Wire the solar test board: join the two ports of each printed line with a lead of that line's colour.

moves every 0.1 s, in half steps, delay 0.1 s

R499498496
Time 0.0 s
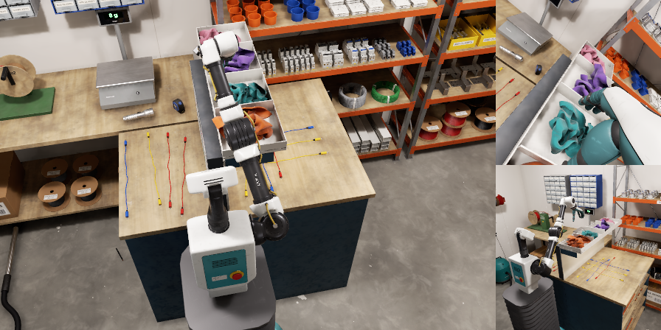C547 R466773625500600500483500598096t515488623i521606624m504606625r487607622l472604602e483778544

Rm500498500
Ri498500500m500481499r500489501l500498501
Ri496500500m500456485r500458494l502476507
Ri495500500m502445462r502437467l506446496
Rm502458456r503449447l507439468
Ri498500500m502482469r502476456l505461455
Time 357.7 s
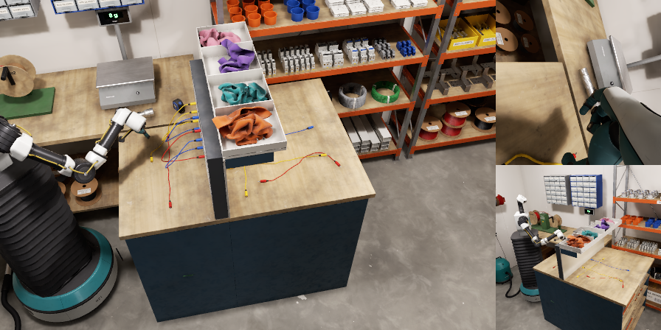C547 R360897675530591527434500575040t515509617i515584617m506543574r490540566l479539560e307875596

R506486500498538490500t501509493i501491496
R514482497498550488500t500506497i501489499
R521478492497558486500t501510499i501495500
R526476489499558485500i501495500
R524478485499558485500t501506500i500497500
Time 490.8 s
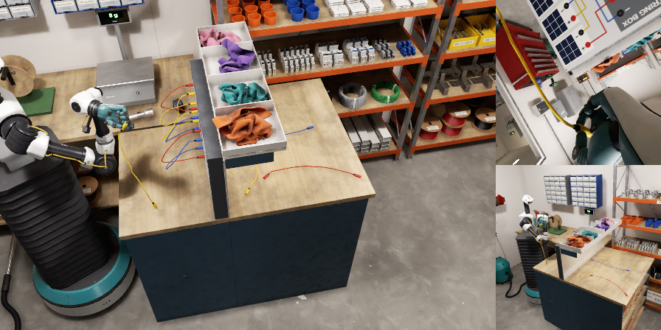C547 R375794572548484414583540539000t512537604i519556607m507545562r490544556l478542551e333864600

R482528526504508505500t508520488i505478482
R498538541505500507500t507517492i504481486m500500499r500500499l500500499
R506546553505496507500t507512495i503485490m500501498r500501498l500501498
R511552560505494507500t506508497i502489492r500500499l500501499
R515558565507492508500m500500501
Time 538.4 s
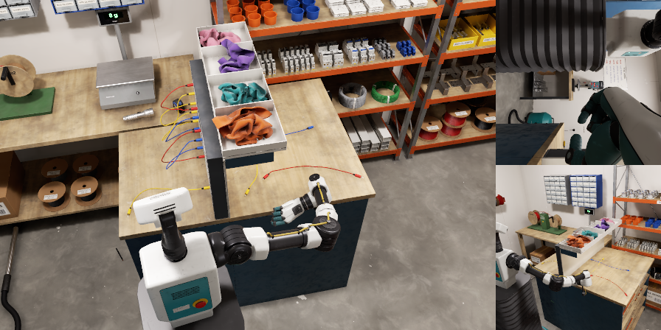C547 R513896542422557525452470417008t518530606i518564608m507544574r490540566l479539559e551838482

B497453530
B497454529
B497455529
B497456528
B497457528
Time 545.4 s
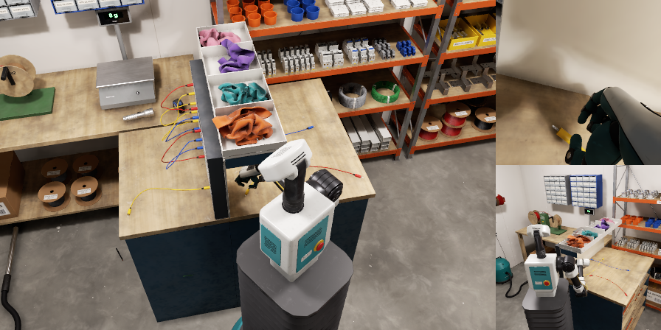C547 R485914599494600496404495527008t518530606i518564608m507544574r490540566l479539559e556892536

R501524497500514500500
R501526496502518499500
R501528496502516499500
R499526498
R500520500500504500500
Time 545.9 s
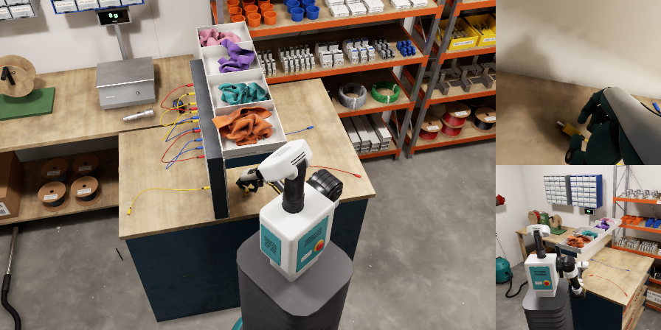C547 R486920599494600497408495538008t518530606i518564608m507544574r490540566l479539559e555893530

R499514498
hold
hold
Rt500504501i501495500
Ri500495500
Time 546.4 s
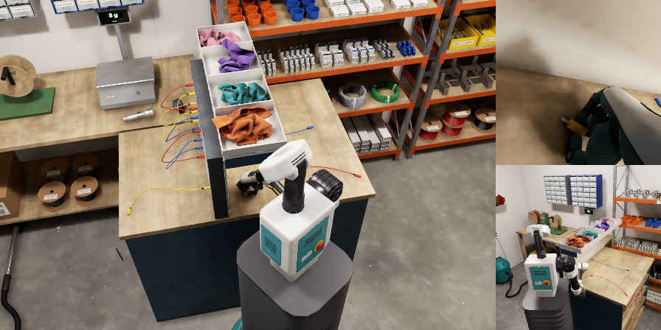C547 R486923599493600497409495540008t518531606i518564608m507544574r490540566l479539559e555893529

Ri500495500
Rt500502501i500495500
Rt500500499i500497498
Rt501506496i502493495m500500497r500501498l500501498
Rt501511494i502489493r500500497l500500497
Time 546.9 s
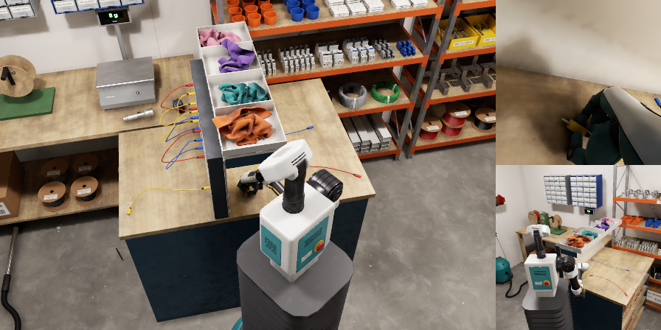C547 R486923599493600497409495540002t518534607i518558609m507544574r490540566l479539559e555894529

Rt501512494i502489494m500500497l501500497
R500496500t501512494i502488494m500500497r500500497l501500498
R503488501m500500497r500500497l501501498
R508474505498502501500t502512495m500500497l500500498
R525454529487514505500i498488493m500500497r500500497l500500498
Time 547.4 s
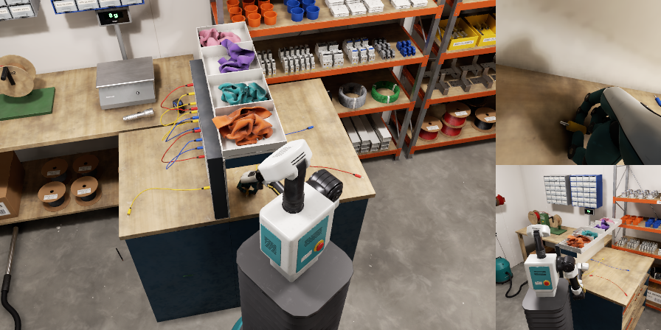C547 R486923599494600497409495540000t517536605i523556607m507544569r490540562l479540556e556893529

R545440554473526508500
R565438572463536509500t504512494m500500497r500501497l500501498
R572444582461544510500
R576444585462546512500m500500497l500501498
R576438585464548513500
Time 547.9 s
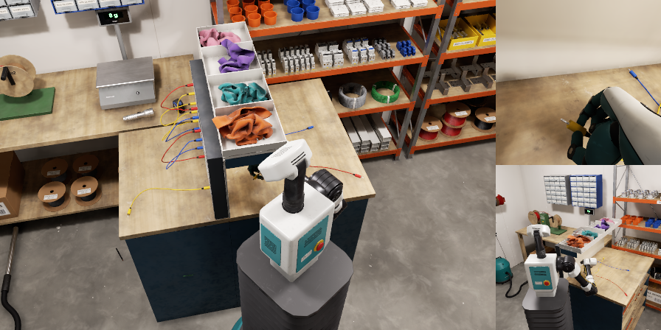C547 R499910613484596476421502562000t518535606i518557608m507544565r490541558l479540553e575883550

R573432584466548512500m500501498r500501499l500501499
R569428585467548514500
R567422586469546515500
R562420584472546517500r499501499
R557416581475546518500
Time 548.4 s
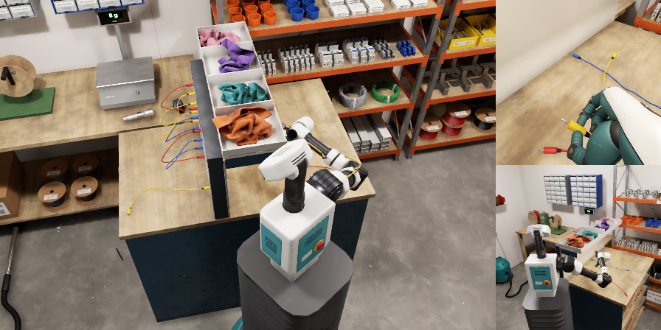C547 R517893636459582460452518586001t518535606i519557608m507545563r490541557l478541551e594859567

R555414580475544518500
R550412580477544519500
R548410578478542523500
R547404570488536519500
R549398559498526513500
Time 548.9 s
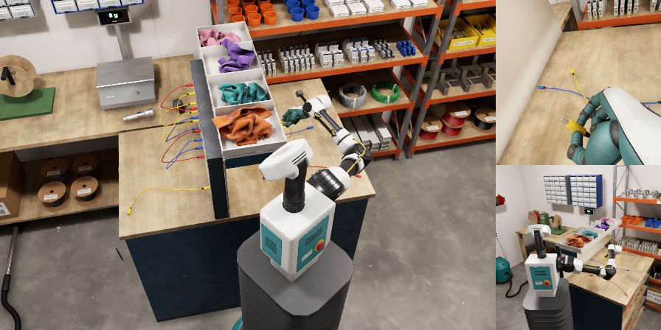C547 R530870658431563466484533593001t518535606i519557608m507545563r490542556l478542551e596845575

R552394543508516505500
R558388532515510501500
R564386524516506498500
R566386517516504498500
R567388508516504498500
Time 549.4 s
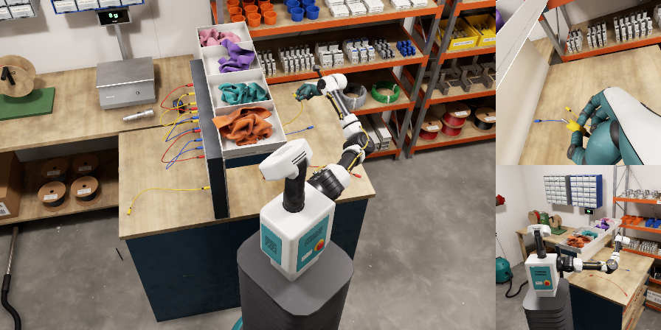C547 R544842671423560481496526596001t518535606i519557608m507545563r490542556l478542551e597832579

R568390501516504498500
R568392494515504499500
R565400491513504500500
R555418487510504498500
R542436487508504499500
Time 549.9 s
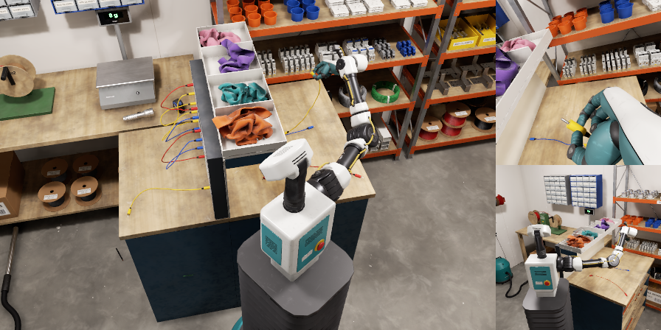C547 R563815672423563492500513599001t518535606i519557608m507545563r490542556l478542551e599821580

R536448487508502499500
R533452486508502499500
R534450483508502499500
R541444479508502499500
R554430472511504500500
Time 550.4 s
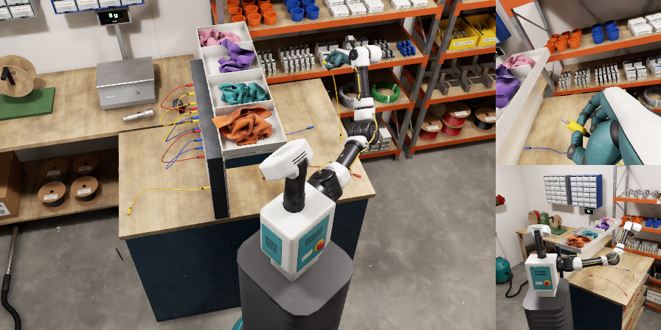C547 R573801670423564498503506600001t518535606i519557608m507545563r490542556l478542551e599816581

R564420466513504500500
R569420460515504499500
R566424459515504499500
R565432457516506496500
R566436455516506498500
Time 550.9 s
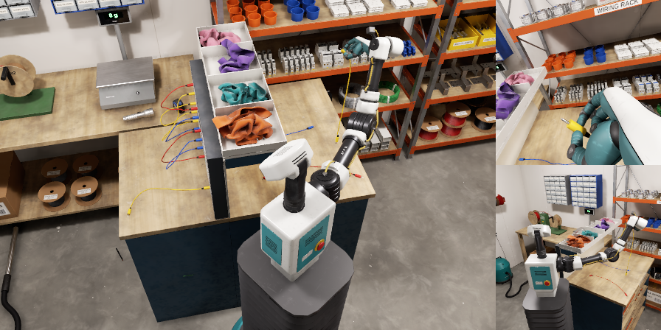C547 R591781663423564509507494600001t518535606i519557608m507545563r490542556l478542551e596807583

R567440456518506498500
R562446458518504498500
R555456463518504498500
R546468468518506498500
R540476475521508499500
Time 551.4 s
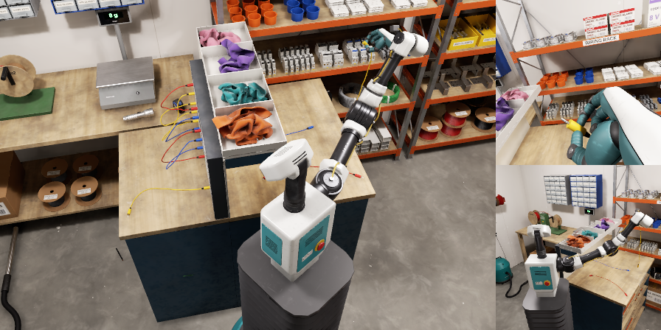C547 R608767654425562522511479597001t518535606i519557608m507545563r490542556l478542551e594795582

R524486485516506498500
R507494491510504498500
R494496494506502500500
hold
hold
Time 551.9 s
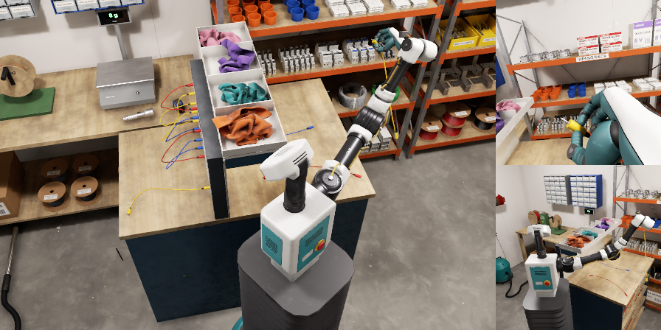C547 R615764651427560533515467593001t518535606i519557608m507545563r490542556l478542551e602801578

hold
hold
hold
hold
hold
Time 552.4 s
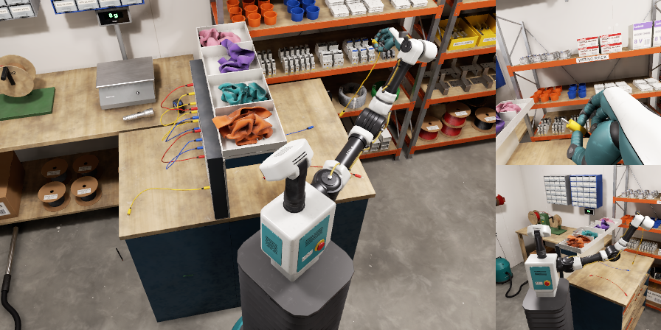C547 R615763651427560534515466593001t518535606i519557608m507545563r490542556l478542551e602802578

hold
hold
hold
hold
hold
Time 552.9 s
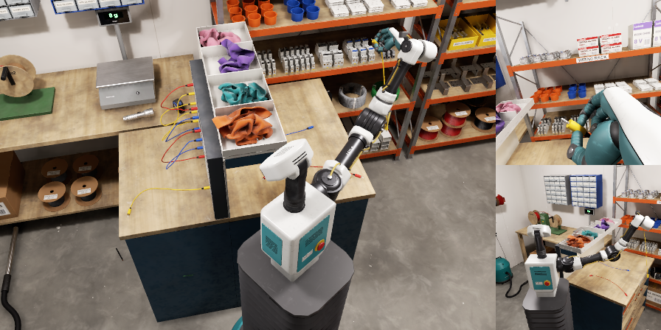C547 R615763651427560534515466593001t518535606i519557608m507545563r490542556l478542551e602802578

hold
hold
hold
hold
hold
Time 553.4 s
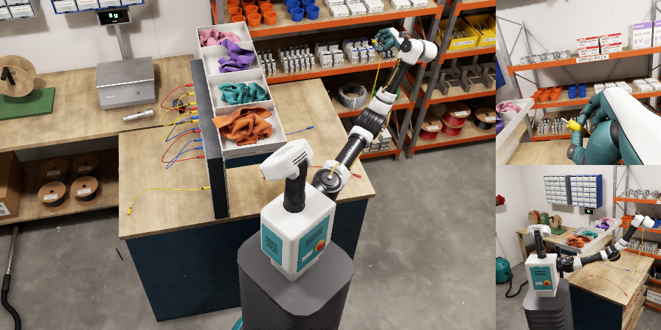C547 R615763651427560534515466593001t518535606i519557608m507545563r490542556l478542551e602802578

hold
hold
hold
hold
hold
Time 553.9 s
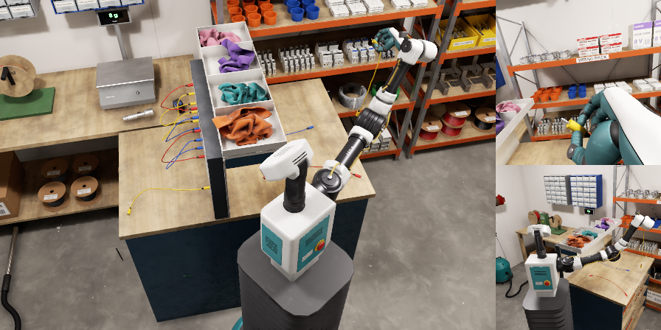C547 R615763651427560534515466593001t518535606i519557608m507545563r490542556l478542551e602802578

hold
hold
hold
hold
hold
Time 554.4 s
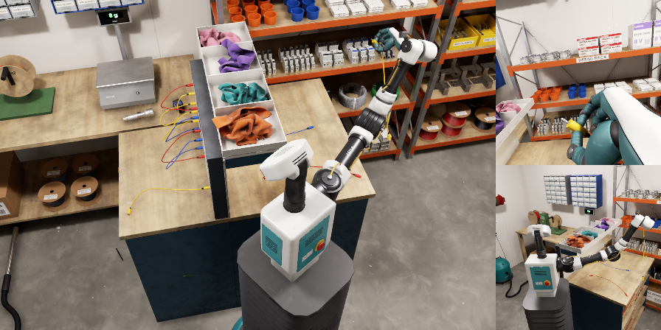C547 R615763651427560534515466593001t518535606i519557608m507545563r490542556l478542551e602802578

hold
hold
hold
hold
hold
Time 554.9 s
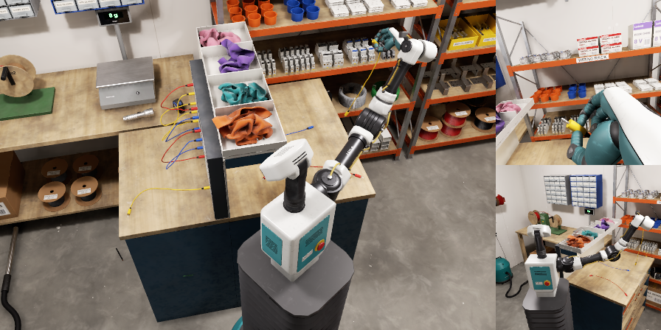C547 R615763651427560534515466593001t518535606i519557608m507545563r490542556l478542551e602802578

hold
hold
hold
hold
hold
